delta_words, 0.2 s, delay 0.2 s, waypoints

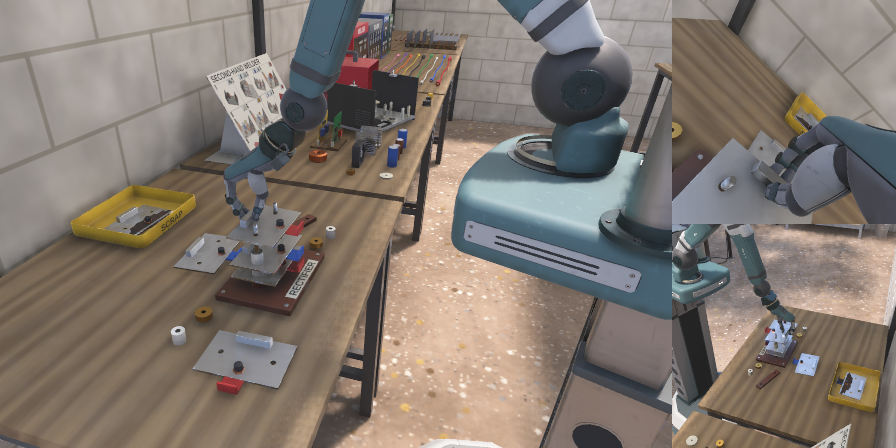R -154 414 771, 3 100 1, -95 2 32, 7, tips 15 35 124, 23 57 125, 6 58 123. Base. Camera 552, 1 49 87, 100 -2 0

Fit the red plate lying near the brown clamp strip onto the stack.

R down 22 tipaway 0 close 7t503519493i498489496m500493497 B499500500
